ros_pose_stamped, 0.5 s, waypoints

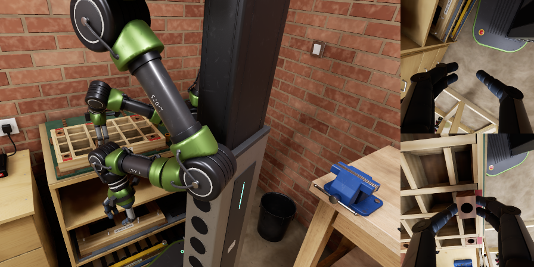R 419 92 948, -1 0 -100, -94 34 1, 27, tips 0 -23 145, 12 21 146, -12 21 147. L 134 229 834, 20 3 -98, -97 -15 -21, 32, tips 0 25 145, 12 -24 146, -12 -24 146. Base. Camera -417 563 1513, 51 -70 -49, -78 -62 7
right_pose: {position: {x: 0.4189, y: 0.0923, z: 0.9478}, orientation: {x: 0.575, y: -0.818, z: -0.004, w: 0.005}}
right_gripper: {position: 0.0269}
right_thumb: {thumb_x: 0.0000, thumb_y: -0.0230, thumb_z: 0.1447}
right_index: {index_x: 0.0115, index_y: 0.0210, index_z: 0.1465}
right_middle: {middle_x: -0.0115, middle_y: 0.0210, middle_z: 0.1465}
left_pose: {position: {x: 0.1336, y: 0.2292, z: 0.8344}, orientation: {x: -0.754, y: 0.649, z: -0.068, w: 0.078}}
left_gripper: {position: 0.0323}
left_thumb: {thumb_x: 0.0000, thumb_y: 0.0252, thumb_z: 0.1454}
left_index: {index_x: 0.0115, index_y: -0.0242, index_z: 0.1461}
left_middle: {middle_x: -0.0115, middle_y: -0.0242, middle_z: 0.1461}
base: {forward: 0.0000, left: 0.0000, turn_left: 0.000}

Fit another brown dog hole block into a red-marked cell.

right_pose: {position: {x: 0.4192, y: 0.0920, z: 0.9350}, orientation: {x: 0.575, y: -0.818, z: -0.004, w: 0.005}}
right_gripper: {position: 0.0124}
right_thumb: {thumb_x: 0.0000, thumb_y: -0.0075, thumb_z: 0.1394}
right_index: {index_x: 0.0115, index_y: 0.0080, index_z: 0.1425}
right_middle: {middle_x: -0.0115, middle_y: 0.0084, middle_z: 0.1426}
left_pose: {position: {x: 0.1336, y: 0.2294, z: 0.8344}, orientation: {x: -0.754, y: 0.649, z: -0.068, w: 0.078}}
left_thumb: {thumb_x: 0.0000, thumb_y: 0.0252, thumb_z: 0.1453}
left_index: {index_x: 0.0115, index_y: -0.0245, index_z: 0.1462}
left_middle: {middle_x: -0.0115, middle_y: -0.0245, middle_z: 0.1462}
